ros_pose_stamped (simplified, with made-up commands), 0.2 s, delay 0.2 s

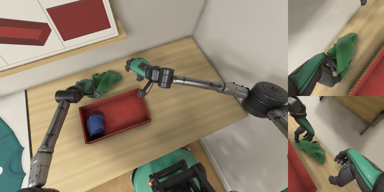R 644 18 105, 33 14 -93, 84 40 36, 50, tips 15 14 124, 21 79 125, 4 79 125, -13 80 122, -28 82 110. L 671 244 15, -1 1 -100, -93 36 1, 17, tips 15 -29 125, 21 -60 125, 4 -62 125, -12 -60 122, -28 -62 109. Base. Camera 300 103 676, 35 -14 -93, -38 -93 0
right_pose: {position: {x: 0.6445, y: 0.0177, z: 0.1052}, orientation: {x: 0.528, y: 0.829, z: 0.151, w: 0.103}}
right_gripper: {position: 0.0504}
right_thumb: {thumb_x: 0.0150, thumb_y: 0.0138, thumb_z: 0.1245}
right_index: {index_x: 0.0212, index_y: 0.0790, index_z: 0.1253}
right_middle: {middle_x: 0.0042, middle_y: 0.0793, middle_z: 0.1250}
right_ring: {ring_x: -0.0127, ring_y: 0.0801, ring_z: 0.1220}
right_little: {little_x: -0.0276, little_y: 0.0823, little_z: 0.1095}
left_pose: {position: {x: 0.6708, y: 0.2445, z: 0.0155}, orientation: {x: 0.565, y: -0.825, z: -0.007, w: 0.003}}
left_gripper: {position: 0.0169}
left_thumb: {thumb_x: 0.0148, thumb_y: -0.0289, thumb_z: 0.1246}
left_index: {index_x: 0.0209, index_y: -0.0596, index_z: 0.1255}
left_middle: {middle_x: 0.0043, middle_y: -0.0621, middle_z: 0.1249}
left_ring: {ring_x: -0.0121, ring_y: -0.0601, ring_z: 0.1217}
left_little: {little_x: -0.0279, little_y: -0.0625, little_z: 0.1093}
base: {forward: 0.0000, left: 0.0000, turn_left: 0.000}

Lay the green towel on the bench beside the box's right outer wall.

right_pose: {position: {x: 0.6451, y: 0.0177, z: 0.1047}, orientation: {x: 0.528, y: 0.829, z: 0.151, w: 0.103}}
right_thumb: {thumb_x: 0.0150, thumb_y: 0.0144, thumb_z: 0.1245}
right_index: {index_x: 0.0212, index_y: 0.0786, index_z: 0.1253}
right_middle: {middle_x: 0.0042, middle_y: 0.0791, middle_z: 0.1249}
right_ring: {ring_x: -0.0127, ring_y: 0.0799, ring_z: 0.1220}
right_little: {little_x: -0.0275, little_y: 0.0821, little_z: 0.1096}
left_pose: {position: {x: 0.6671, y: 0.2445, z: 0.0112}, orientation: {x: 0.536, y: -0.844, z: -0.007, w: 0.003}}
left_gripper: {position: 0.0023}
left_thumb: {thumb_x: 0.0153, thumb_y: -0.0369, thumb_z: 0.1242}
left_index: {index_x: 0.0209, index_y: -0.0507, index_z: 0.1252}
left_middle: {middle_x: 0.0043, middle_y: -0.0556, middle_z: 0.1255}
left_ring: {ring_x: -0.0121, ring_y: -0.0520, ring_z: 0.1218}
left_little: {little_x: -0.0275, little_y: -0.0532, little_z: 0.1094}
base: {forward: 0.0000, left: 0.0001, turn_left: 0.000}
